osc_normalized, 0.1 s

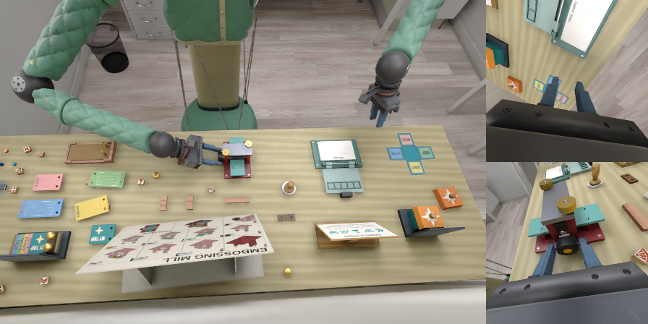R 589 18 833, -1 87 -50, 100 1 0, 46. L 524 580 955, 25 18 -95, -95 -15 -28, 32. Base. Camera 1026 57 1722, -42 5 -91, 5 100 4

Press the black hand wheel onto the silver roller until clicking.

[0.000, 0.000, 0.000, 0.000, 0.000, 0.000, 0.17, 0.000, 0.000, 0.000, 0.000, 0.000, 0.000, 0.41, 0.000, 0.000, 0.000]
